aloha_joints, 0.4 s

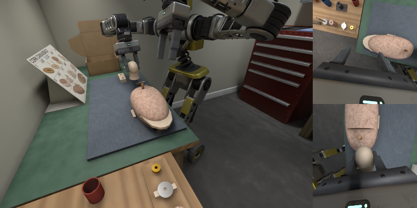R joints 92 20 -82 102 -86 80 -2, 403 40 976, 4 30 -95, 99 -11 1, 44. L joints 102 65 -72 108 -93 105 20, 446 323 1089, 33 8 -94, -33 -92 -20, 80. Torso joints 365. Base. Camera 746 643 1197, -52 -66 -54, -76 65 -6
[1.784, 1.131, -1.254, 1.888, -1.621, 1.835, 0.347, 0.73, 1.611, 0.341, -1.435, 1.772, -1.506, 1.397, -0.028, 0.40, 0.365, 0.000, 0.000, 0.000]

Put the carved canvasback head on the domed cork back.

[1.791, 1.127, -1.251, 1.882, -1.617, 1.842, 0.345, 0.73, 1.654, 0.159, -1.471, 1.676, -1.580, 1.340, 0.295, 0.36, 0.362, 0.000, 0.000, 0.000]
